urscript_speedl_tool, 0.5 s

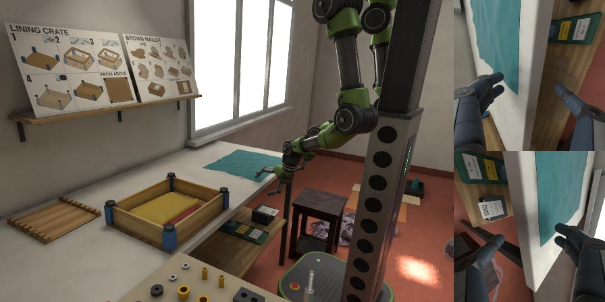R 374 563 1549, -65 64 40, -55 -77 34, 82, tips 0 -50 146, 12 49 147, -12 49 146. L 189 563 1244, -65 64 40, 55 76 -34, 82, tips 0 50 145, 12 -49 147, -12 -49 147. Base. Camera 553, 1 31 95, 100 -2 0

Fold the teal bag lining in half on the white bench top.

speedl(in_tool([0.001, -0.040, -0.010, -0.01, -0.01, -0.01]), a=5) # right
rq_move(89) # right
set_thumb([0.000, 0.000, 0.000]) # right
set_index([0.000, 0.000, 0.000]) # right
set_middle([0.000, 0.000, 0.000]) # right
speedl(in_tool([0.003, 0.040, -0.009, 0.00, 0.00, 0.00]), a=5) # left
rq_move(87) # left
set_thumb([0.000, 0.000, 0.000]) # left
set_index([0.000, 0.000, 0.000]) # left
set_middle([0.000, 0.000, 0.000]) # left
set_base([0.000, 0.000, 0.000])
